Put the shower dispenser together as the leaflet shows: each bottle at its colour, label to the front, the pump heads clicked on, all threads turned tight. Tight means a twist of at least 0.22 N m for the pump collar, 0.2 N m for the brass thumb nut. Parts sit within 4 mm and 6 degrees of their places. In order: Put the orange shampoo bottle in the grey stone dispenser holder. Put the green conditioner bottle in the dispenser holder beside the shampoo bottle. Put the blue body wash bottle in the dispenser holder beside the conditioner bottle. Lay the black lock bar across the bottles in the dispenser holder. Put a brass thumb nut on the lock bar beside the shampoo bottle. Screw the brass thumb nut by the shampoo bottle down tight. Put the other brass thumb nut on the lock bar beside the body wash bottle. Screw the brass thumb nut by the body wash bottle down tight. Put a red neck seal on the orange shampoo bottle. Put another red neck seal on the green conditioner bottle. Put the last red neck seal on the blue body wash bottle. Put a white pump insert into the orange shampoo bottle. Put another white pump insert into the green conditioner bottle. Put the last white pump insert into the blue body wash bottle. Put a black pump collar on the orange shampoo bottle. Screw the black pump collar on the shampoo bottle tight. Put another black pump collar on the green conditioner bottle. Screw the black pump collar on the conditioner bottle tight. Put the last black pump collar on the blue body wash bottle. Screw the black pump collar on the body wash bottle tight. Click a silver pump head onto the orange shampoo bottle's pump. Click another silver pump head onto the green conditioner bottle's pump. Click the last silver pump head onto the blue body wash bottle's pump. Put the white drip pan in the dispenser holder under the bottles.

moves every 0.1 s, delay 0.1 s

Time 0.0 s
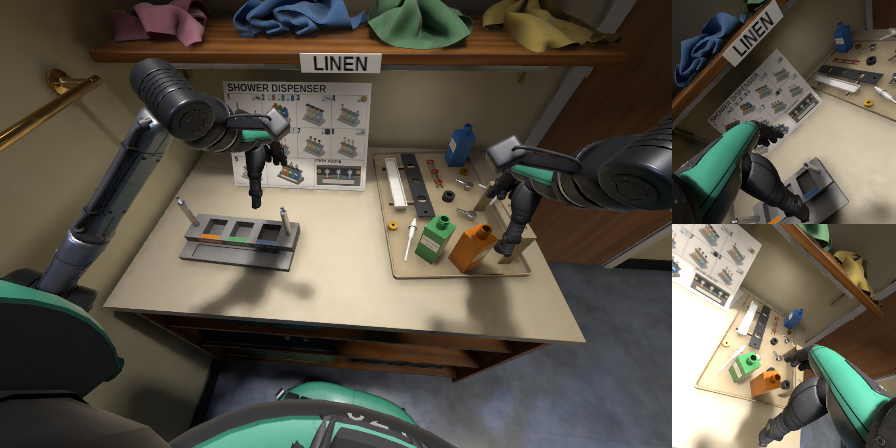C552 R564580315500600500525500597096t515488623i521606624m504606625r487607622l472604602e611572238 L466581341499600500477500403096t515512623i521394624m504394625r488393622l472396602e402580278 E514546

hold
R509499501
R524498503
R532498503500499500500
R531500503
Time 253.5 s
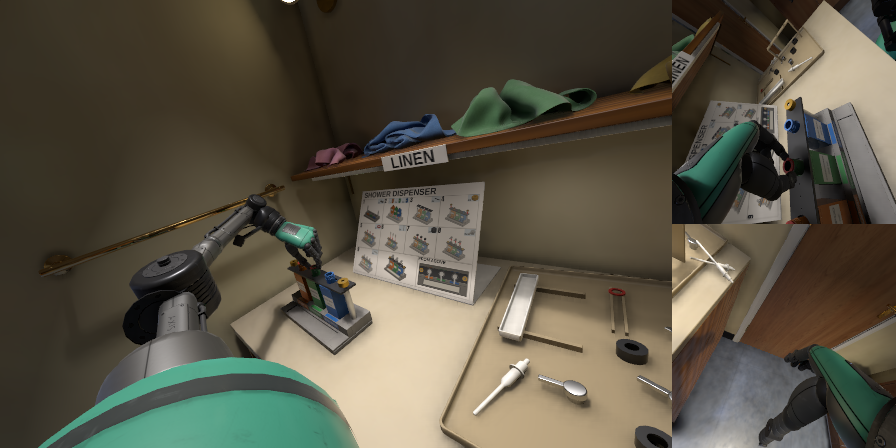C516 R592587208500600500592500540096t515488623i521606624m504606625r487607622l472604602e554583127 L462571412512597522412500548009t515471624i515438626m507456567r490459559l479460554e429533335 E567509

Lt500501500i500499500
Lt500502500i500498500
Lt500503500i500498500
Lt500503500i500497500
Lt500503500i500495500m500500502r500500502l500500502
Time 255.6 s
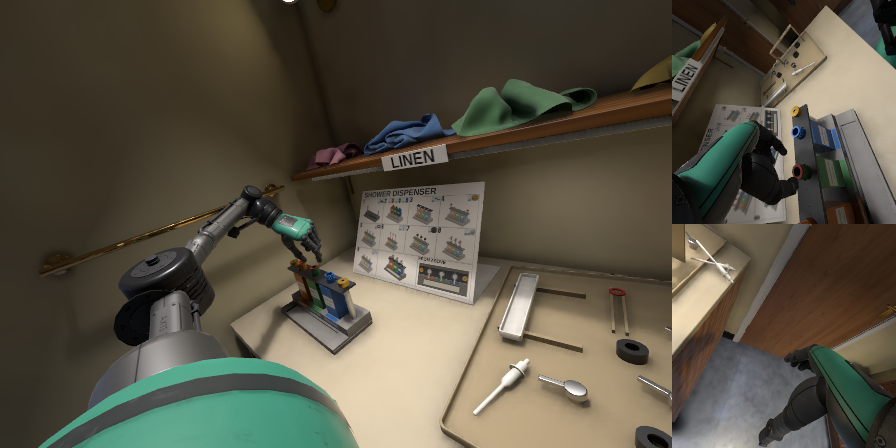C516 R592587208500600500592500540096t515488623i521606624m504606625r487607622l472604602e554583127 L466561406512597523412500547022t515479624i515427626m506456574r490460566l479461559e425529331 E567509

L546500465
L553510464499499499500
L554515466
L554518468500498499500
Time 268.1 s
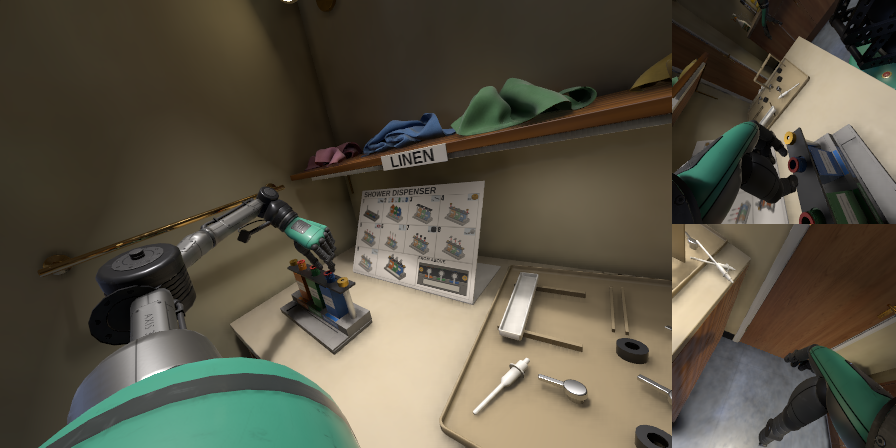C516 R592586208500600500592500540096t515488623i521606624m504606625r487607622l472604602e554583127 L472565398518597519427500569017t515476624i515430625m506457574r490460566l479461560e425526331 E567509

L500487500
L500495500
hold
hold
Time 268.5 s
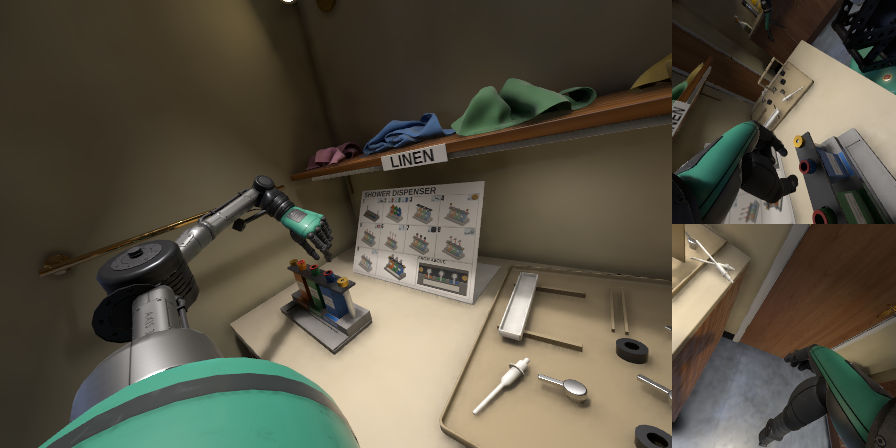C516 R592586208500600500592500540096t515488623i521606624m504606625r487607622l472604602e554583127 L472561398518597519427500569017t515476624i515430625m506457574r490460566l479461560e425526331 E567509

L500499500
Le499509502
Le499516504
Le499519504
Le501517505
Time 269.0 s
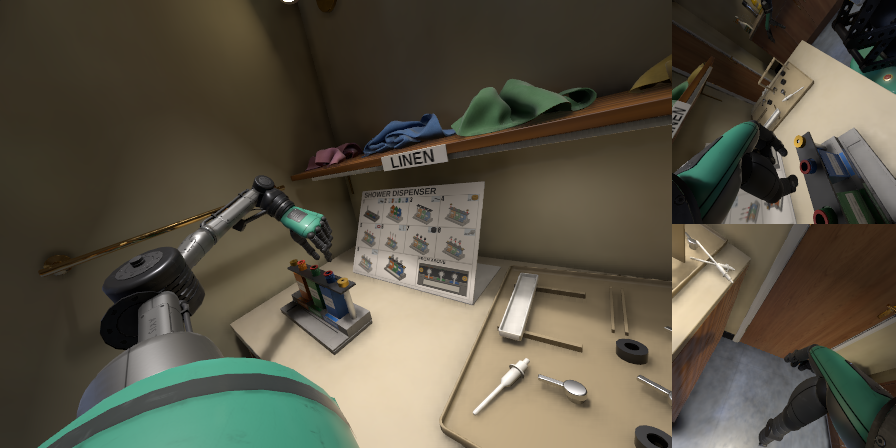C516 R592587208500600500592500540096t515488623i521606624m504606625r487607622l472604602e554583127 L472561398519596519427501569017t515476624i515430625m506457574r490460566l479461560e425532332 E567509

L500499500e502516504
Le503516504
Le503514504
L499499500e503512503
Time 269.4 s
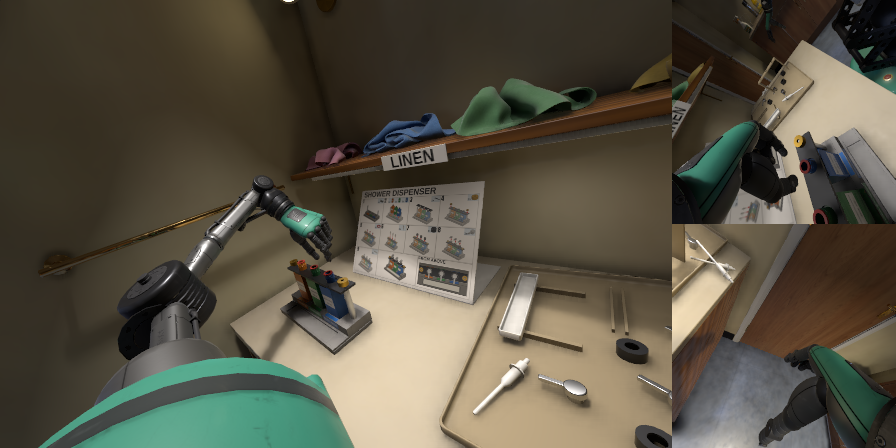C516 R592586208500600500592500540096t515488623i521606624m504606625r487607622l472604602e554583127 L472561398518597518427501569017t515476624i515430625m506457574r490460566l479461560e426538334 E567509

Le503511503
Le503511502
Le504511503
L500500500e505511503
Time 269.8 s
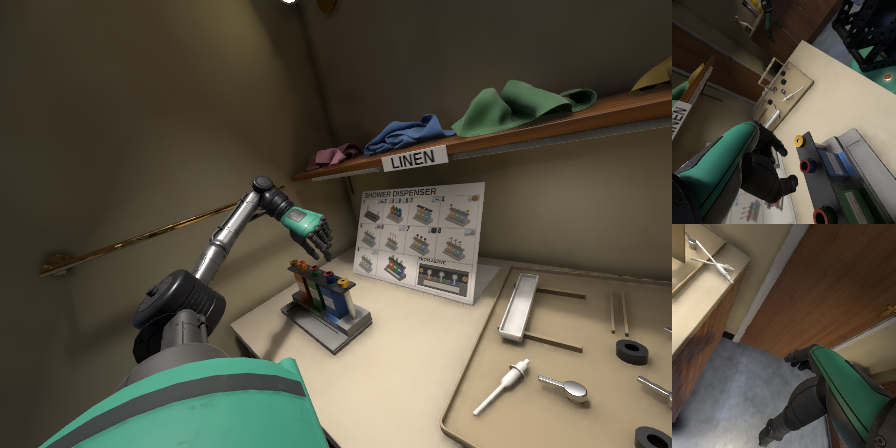C516 R592587208500600500592500540096t515488623i521606624m504606625r487607622l472604602e554583127 L472561398518597518427501569017t515476624i515430625m506457574r490460566l479461560e428542335 E567509

L500499500501500500500e503509503
Le501504501
L500499500
hold
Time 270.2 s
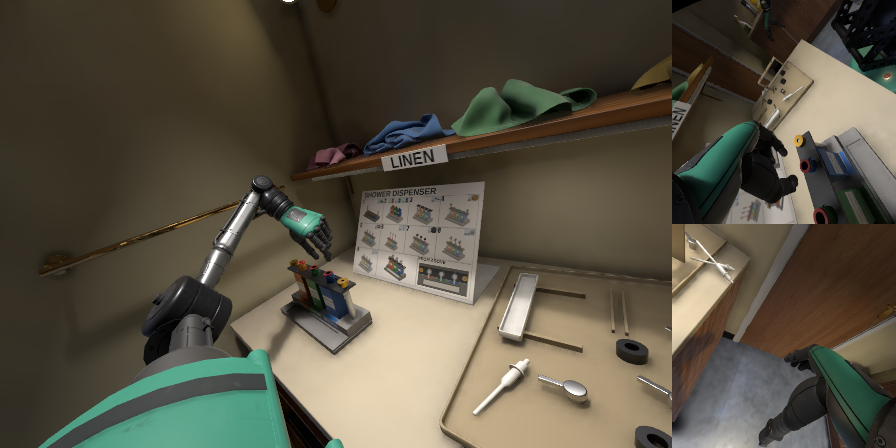C516 R592587208500600500592500540096t515488623i521606624m504606625r487607622l472604602e554583127 L472561398518596519427500569017t515476624i515430625m506457574r490460566l479461560e428544336 E567509

hold
hold
L500488497t500498500i500502500
L503478493500499500500t500496499i500504499
L516476483500496500500t500499500i500502500
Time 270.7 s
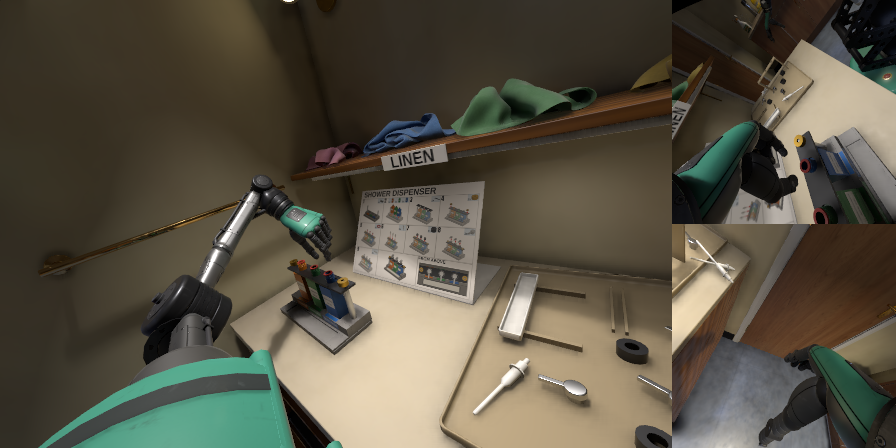C516 R592586208500600500592500540096t515488623i521606624m504606625r487607622l472604602e554583127 L472558397519596519427500569016t515475624i516431625m506457574r490460566l479461560e429544336 E567509

L531483473501494500500t500497499i500503499
L544491465501493499500t500494499i500506499m500500497r500499498l500499498
L551498461501491498500t500499500i500501500m500500501r500500501l501500500
L555502459501489498500t500497500i500503500m500500499r500500499l500500499
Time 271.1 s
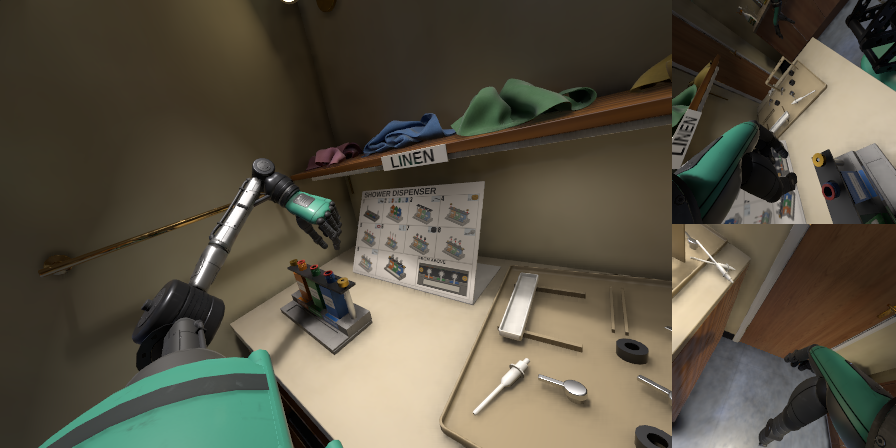C516 R592586208500600500592500540096t515488623i521606624m504606625r487607622l472604602e554583127 L489552385517596523421499561009t515470623i516436624m506457572r490460565l479461559e423545333 E567509

L556503459501488498500t500504501i499496501m500500502r500500501l500500501e493505495
L557502459502488498500e500503500
L557501460502487498500e505499504
L558502460502486498500e511496508
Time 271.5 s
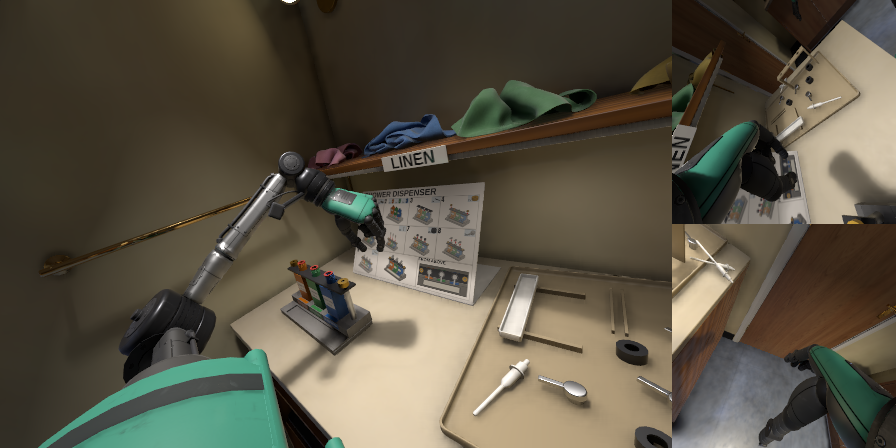C516 R592587208500600500592500540096t515488623i521606624m504606625r487607622l472604602e554583127 L509553371514595528413499549013t515473624i515432625m506457574r490460565l478461559e423546332 E567509

L558501461502486497500
L558501461503485498500
L558501461503485498500
L559500461503484498500
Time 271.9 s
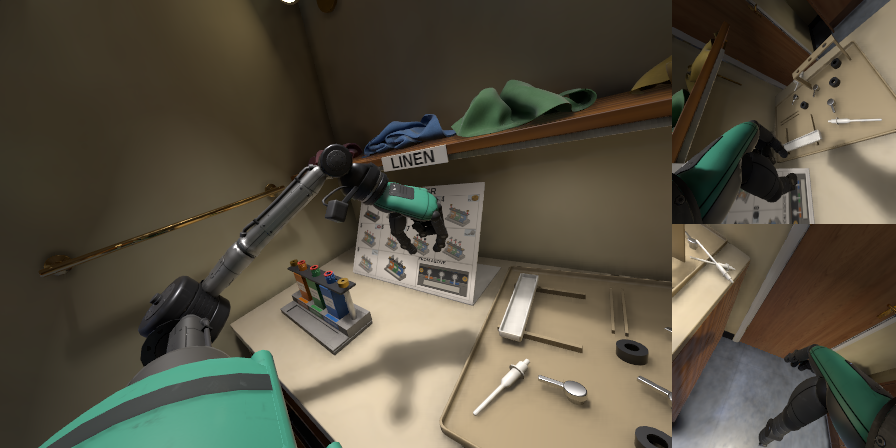C516 R592587208500600500592500540096t515488623i521606624m504606625r487607622l472604602e554583127 L535553354509593535404499527014t515474624i515432625m506457574r490460566l478461560e433543339 E567509

L559501462503484498500
L559502462504484499500
L559505462504485499500
L559507462504485499500e576491506
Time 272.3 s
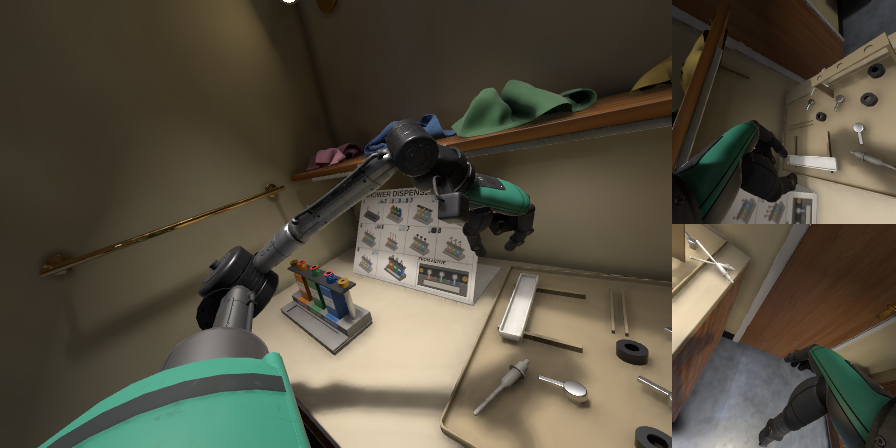C516 R592587208500600500592500540096t515488623i521606624m504606625r487607622l472604602e554583127 L555554341502592539400499508014t515474624i515432625m506457574r490460566l478461560e459540346 E567509

L558510462504485499500e578489497
L558513462504485500500e578490489
L557519463503485500500e576494481
L555524464503486500500
